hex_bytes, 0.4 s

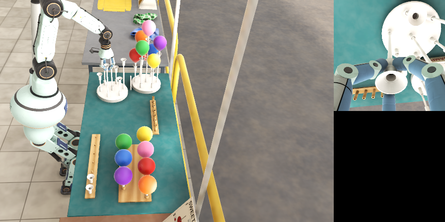R -295 1167 1760, 0 100 0, 54 0 84, 11, tips 0 -11 146, 12 7 145, -13 7 146. Base. Camera 1435, 5 65 76, 100 -8 0

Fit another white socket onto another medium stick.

8037F28A0800800800FF8800800800800800800800800800800800800
